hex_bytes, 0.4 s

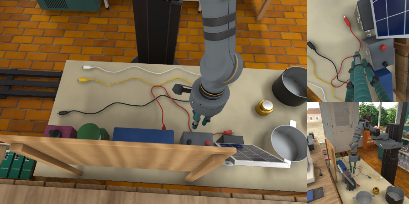R 156 688 259, 1 100 -8, 39 -8 -92, 27. Base. Camera 776, 0 90 44, 100 0 0

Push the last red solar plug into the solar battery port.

A659128317AC812255BE9800800800
